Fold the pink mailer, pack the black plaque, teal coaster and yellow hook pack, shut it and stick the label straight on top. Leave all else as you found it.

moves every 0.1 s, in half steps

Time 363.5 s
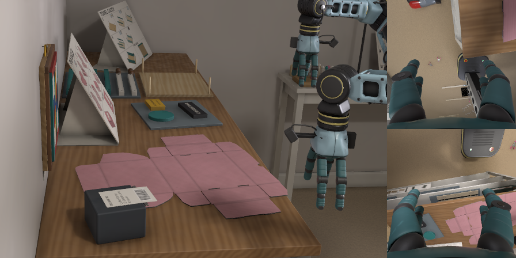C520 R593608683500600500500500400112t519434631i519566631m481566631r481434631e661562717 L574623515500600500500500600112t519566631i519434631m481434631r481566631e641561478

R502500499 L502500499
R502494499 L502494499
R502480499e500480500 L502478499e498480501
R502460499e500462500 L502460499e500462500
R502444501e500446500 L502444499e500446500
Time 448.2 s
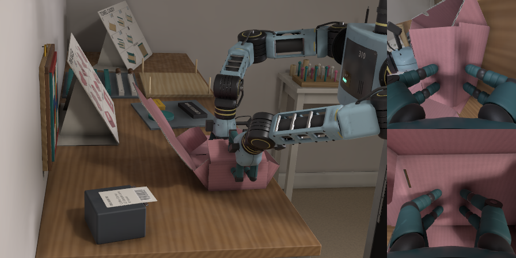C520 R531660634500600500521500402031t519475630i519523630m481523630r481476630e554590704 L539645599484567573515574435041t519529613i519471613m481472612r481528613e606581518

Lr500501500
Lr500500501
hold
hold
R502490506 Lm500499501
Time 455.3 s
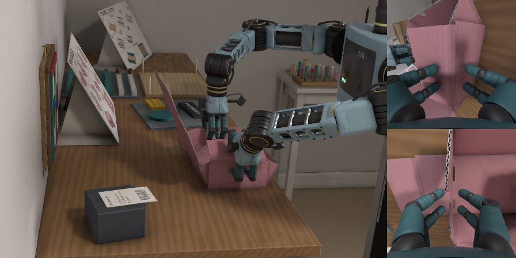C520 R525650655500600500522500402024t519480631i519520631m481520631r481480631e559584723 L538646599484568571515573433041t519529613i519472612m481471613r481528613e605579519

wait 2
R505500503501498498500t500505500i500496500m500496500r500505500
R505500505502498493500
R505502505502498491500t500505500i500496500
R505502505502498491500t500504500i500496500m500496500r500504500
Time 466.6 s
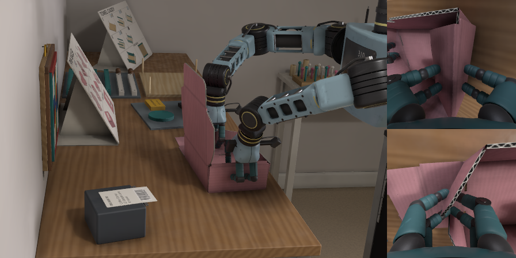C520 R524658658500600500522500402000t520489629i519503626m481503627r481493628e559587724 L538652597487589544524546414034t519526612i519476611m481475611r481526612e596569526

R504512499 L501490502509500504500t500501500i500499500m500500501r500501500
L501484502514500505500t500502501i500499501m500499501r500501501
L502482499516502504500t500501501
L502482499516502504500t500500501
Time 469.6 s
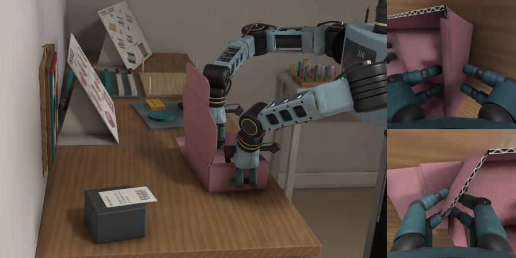C520 R524659658501600500521500402000t520489629i519502626m481503627r481493628e559588724 L538656596488589544524546415025t519523611i519481609m481481609r481521610e595571526

L503508497494500500500t500491495i500512491m500513491r500486491
L502508499493502498500t500489493i500513492m500513492r500485491
L501508498493502498500t500491494
L501506498493500498500i500511494
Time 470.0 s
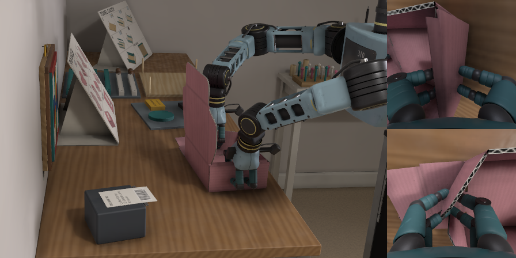C520 R524659658501600500521500402000t520489629i519503626m481503627r481493628e559588724 L539657595489591541524542413015t519517607i519486607m481486607r481517607e594571527

L503506497494500500500m500510494
L503504497493500498500t500495497r500489494
L503504495493500498500
L502504493493500498500
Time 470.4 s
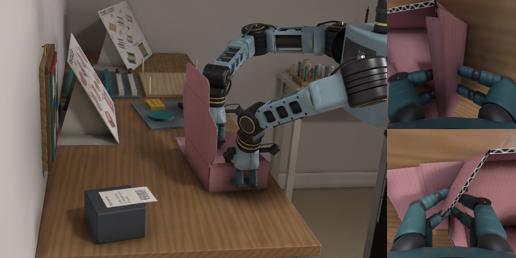C520 R525659658501600500521500402000t520489629i519503626m481503627r481493628e559588724 L539658595490592537525538411012t519516607i519487606m481487606r481515607e593570529

L504506493493502498500i500507495
L504504493493502498500t500496498
L502504493
L503504495496500499500
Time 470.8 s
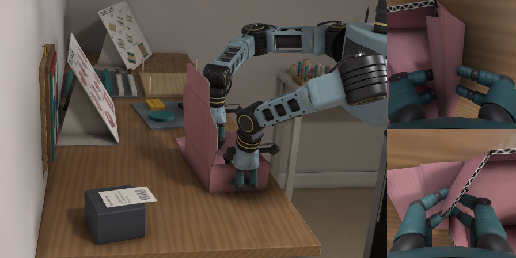C520 R525659657501600500521500402000t520490629i519503626m481503627r481494628e559588723 L539659594491594534525535410011t519514606i519488606m481488606r481514606e592569530

hold
Lr500492495
Ri501476483r500528481
hold
hold
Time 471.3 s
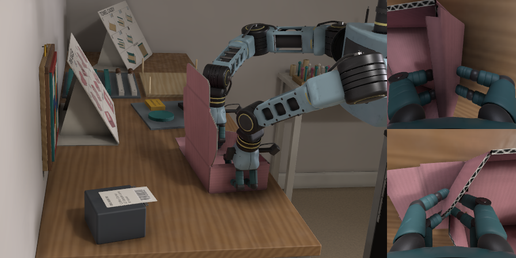C520 R525659657501600500521500402000t520490629i519503626m481503627r481494628e559588723 L539659594491594532525534409010t519514606i519488606m481488606r481513606e592568530

L503504495489500497500t500499500i500505497m500506496r500494496
L503506495478500494500i500504497m500505497r500495497e479498522
L502510493466500490500t500501500i500504498
L502516493460500488500i500503499m500504498r500496498
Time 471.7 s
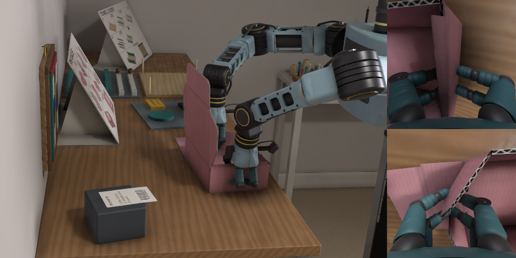C520 R525659657501600500521500402000t520490629i519503626m481503627r481494628e559588723 L539660593494598521526522406010t519515607i519488605m481488605r481513606e589567533

L502526493458500488500t500501500i500502499m500503499r500497498
L502536493460500490500m500502500
L503540495471500493500t500498498i500503499m500503499r500497498
Rt498520490i501476483 L503542497i500503499r500497499
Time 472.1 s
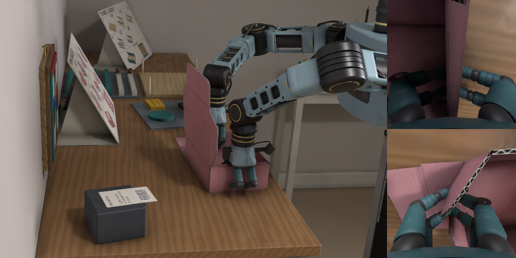C520 R525659657501600500522500402000t520490629i519503626m481503627r481494628e559588723 L539664592499600502527502404010t519515606i519489604m481489604r481512604e582566543

Ri501476483 L503536497i500503499m500504499r500496499
Ri501476483 L503530497t500498498e493524504
Ri501476483 L504530499m500502500
Ri501476483 Lt500499499i500500501m500500501r500498501
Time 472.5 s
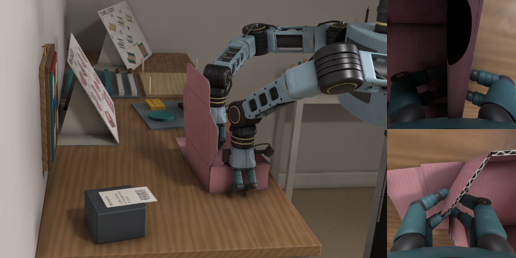C520 R525659657500600500522500402000t520489629i519503626m481503627r481494628e559588723 L539665592499600500527500404007t519514606i519491604m481491604r481512603e581567544

Ri501476483 Lt500500499i500499501r500499502
Ri501476483 Lt500501500m500499501r500500502
Ri501476483 Li500498501
Ri501476483 Lm500499501
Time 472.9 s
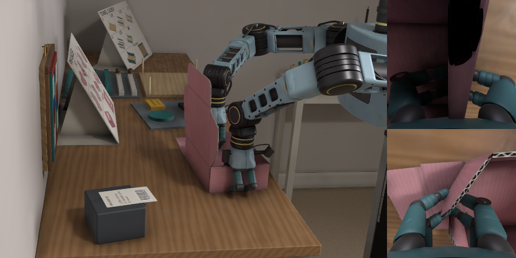C520 R525659657500600500521500402000t520489629i519503626m481503627r481494628e559588723 L539665592499600500527500404009t519515606i519489604m481490604r481513604e581568544

Ri501476483 Lt500496499i500503500m500503500r500495500
Ri501476483 Li500505499m500504499r500494499
Ri501476483 Lt500496499m500505499
Ri501476483 Li500503499m500503499r500495499
Ri501476482 Lt500499500i500500501m500501501r500497501
Ri501476482 Lt500500501i500498501m500499501r500498501
Rt499516493i501481488m500481487r500522487 L504522499r500499501
R500502500500496500500t500506498i500493497m500493497r500508497 L504516499t500500499i500500501
